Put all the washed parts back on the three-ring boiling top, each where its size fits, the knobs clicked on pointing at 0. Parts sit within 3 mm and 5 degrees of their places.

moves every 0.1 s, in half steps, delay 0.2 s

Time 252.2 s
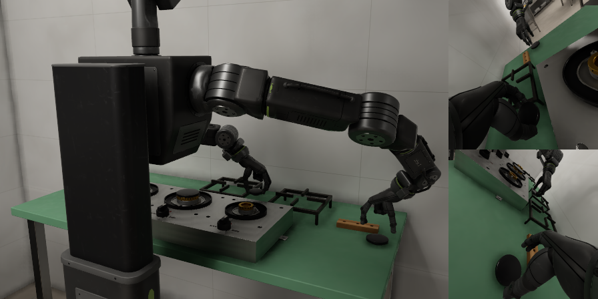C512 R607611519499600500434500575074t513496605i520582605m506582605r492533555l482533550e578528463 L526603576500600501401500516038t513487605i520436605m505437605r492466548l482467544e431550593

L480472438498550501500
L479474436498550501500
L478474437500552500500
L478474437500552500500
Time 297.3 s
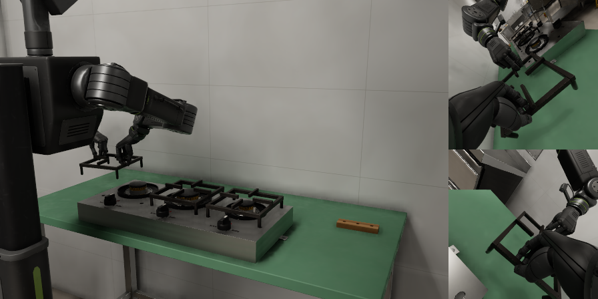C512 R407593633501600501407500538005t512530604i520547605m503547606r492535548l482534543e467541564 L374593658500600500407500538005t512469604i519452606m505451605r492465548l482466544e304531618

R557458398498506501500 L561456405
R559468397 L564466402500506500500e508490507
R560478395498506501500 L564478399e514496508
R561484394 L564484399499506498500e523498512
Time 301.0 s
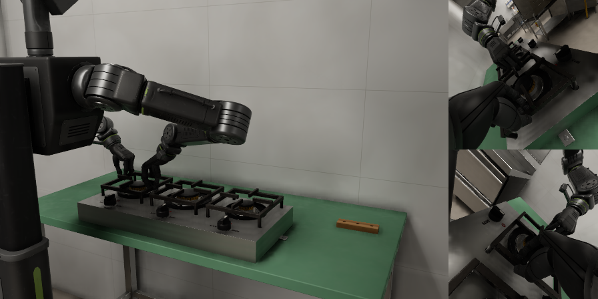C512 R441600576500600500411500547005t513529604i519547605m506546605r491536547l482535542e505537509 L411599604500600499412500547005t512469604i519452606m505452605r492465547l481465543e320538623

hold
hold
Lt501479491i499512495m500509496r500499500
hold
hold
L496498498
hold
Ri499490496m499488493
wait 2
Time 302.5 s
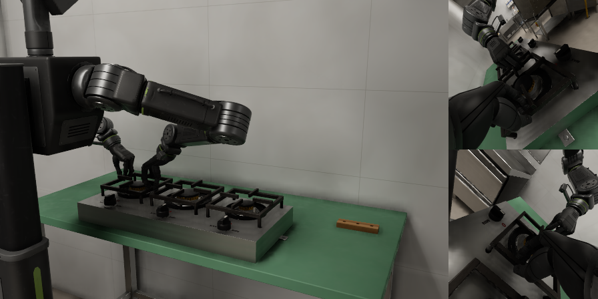C512 R441600576500600500412500547006t513529604i520547605m507547605r491536547l482535542e505537509 L411600605500600499412500547006t512470604i521451606m505451605r492464547l481465543e319538623

Rt500498500i500502500m500502500 Lt500503500i500498500m500497500
Rt500492500i500508500m500509500r500498502l500499503 Lt500508500i499491499m500491499r500502502l500501503
Rt500494500m499508500r500499503l500499502 Lt501507500i499493499m500493500r500502503l500501502
Rt500496500r500498506l501498505 Lm500496500r500502505l501502505
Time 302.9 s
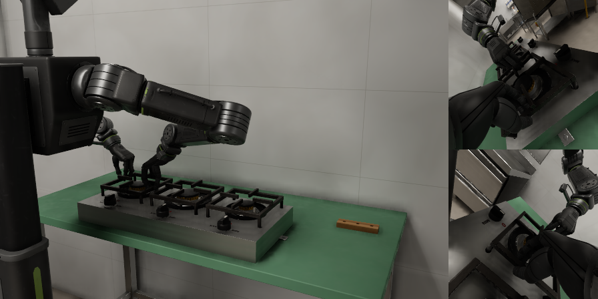C512 R441600576500600500412500547011t513526604i520550605m506550605r491536547l482535542e505537509 L411600605500600500412500547011t512472605i521449606m505448606r492464547l481465543e319538623

Rl500499502 Ll500501502
R497496499r500500503 L499496498l501502503
R497482499r500500502l500499502 L498480497r500500502l501501502
R499466498t500498500i500502500m500502500 L496462498t500502500i500498500m500498500
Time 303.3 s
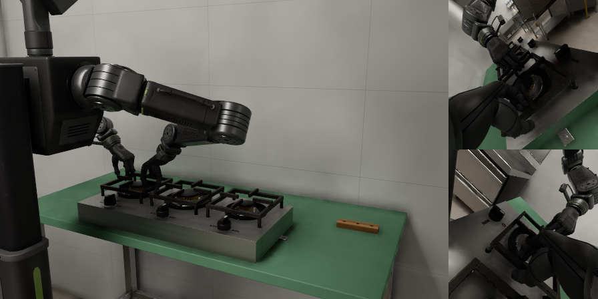C512 R441600576500600500412500547024t513521604i520557605m505557606r491534552l482533547e505537509 L410600605500600500412500547024t512479605i520442605m505442605r492466552l482467547e319538623

R502452496t500493500i500508500m500508500r500500502l501499502 L490444503t500508500i500492500m500492500r500500502e488468507
R509442495t500487500i500513500m500513500l501500501 L480432509t500513500i500487500m500487500r500500502l500500501
R530438492t500487500i500513500m500513500l501500501 L456426523t500513500i500487500m500487500
R554434490i500509500 L429422538
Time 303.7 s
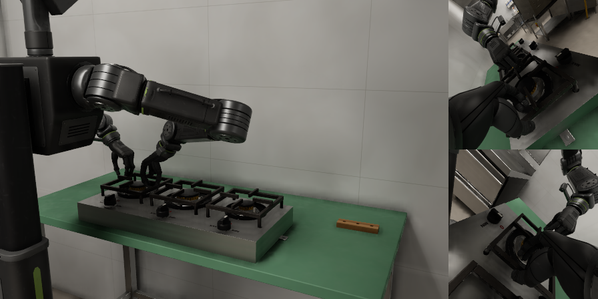C512 R441596576500600500412500547029t513519605i520560605m505560606r491534555l482532548e505535508 L410595605500600500412500547029t512481605i520440605m505440605r492466554l483468549e319536623

R580432487t500495500 L409422550
R597432484l500501501 L396424557
R605434482 L398428556
R607436483e502458446 L407436551
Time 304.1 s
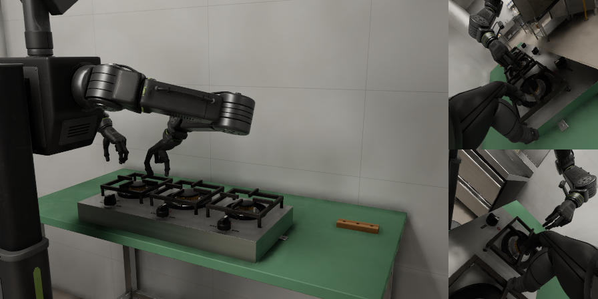C512 R449586575500600500412500547054t513506605i520573606m505573606r491534555l482532549e507530503 L401583610500600500412500547054t512494605i520427605m505427605r492466555l482468549e308529621

R600442482e500462459 L424450541
R588448485 L443464530
R569460488 L464478518
R550470490
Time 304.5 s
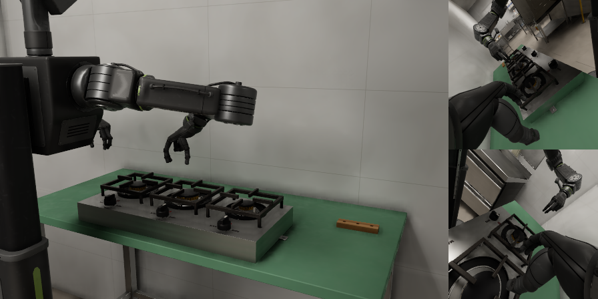C512 R465576572500600500412500547055t513505605i520573606m505573606r491534555l482533550e507523493 L386573618500600500412500547055t512494605i520427605m505427605r492466555l482468549e295522615

R531482494
hold
hold
hold
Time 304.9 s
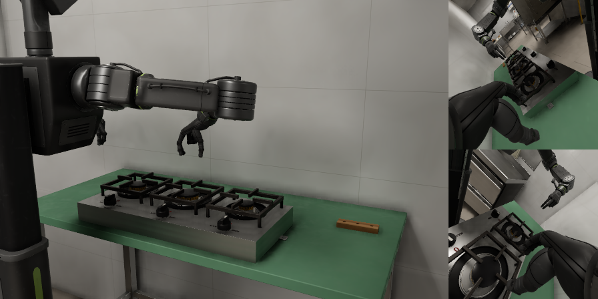C512 R474571571500600500412500547055t513505605i520573606m505573606r491534555l482533550e507520490 L382570620500600500412500547055t512494605i520427605m505427605r492466555l482468549e292521613

hold
hold
hold
hold
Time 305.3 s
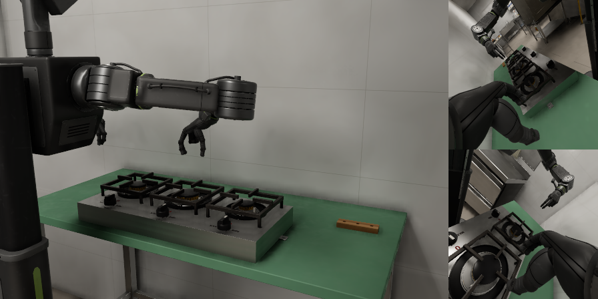C512 R476570571500600500411500547055t513505605i520573606m505573606r491534555l482533550e507520490 L382570620500600500412500547055t512494605i520427605m505427605r492466555l482468549e292521613

hold
hold
hold
hold
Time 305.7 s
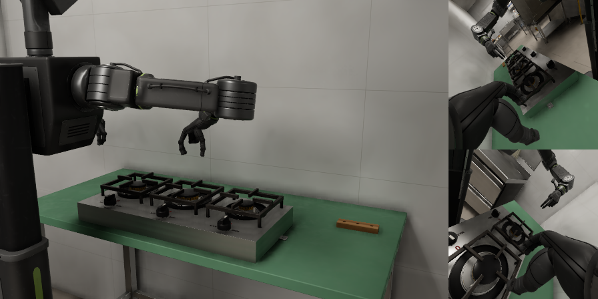C512 R476570571500600500412500547055t513505605i520573606m505573606r491534555l482533550e507520490 L382570620500600500412500547055t512494605i520427605m505427605r492466555l482468549e292521613

done
